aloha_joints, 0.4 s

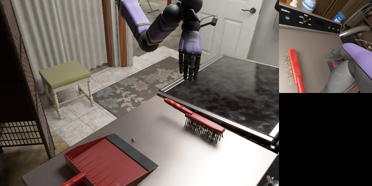R joints -30 59 83 -45 -115 67, 569 341 249, 0 0 -100, 100 0 0, 93, tips 15 -10 122, 21 103 119, 4 105 123, -13 105 119, -28 101 98. Torso joints 564. Base. Camera 1339 221 669, -82 -8 -57, -9 100 0
[-0.524, 1.029, 1.440, -0.787, -2.010, 1.169, 1.00, 0.015, -0.010, 0.122, 0.021, 0.103, 0.119, 0.004, 0.105, 0.123, -0.013, 0.105, 0.119, -0.028, 0.101, 0.098, 0.564, 0.000, 0.000, 0.000]

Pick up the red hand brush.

[-0.566, 0.982, 1.427, -0.484, -1.834, 1.061, 0.80, 0.015, 0.004, 0.122, 0.021, 0.093, 0.122, 0.004, 0.090, 0.123, -0.013, 0.092, 0.120, -0.028, 0.091, 0.103, 0.564, 0.000, 0.000, 0.000]
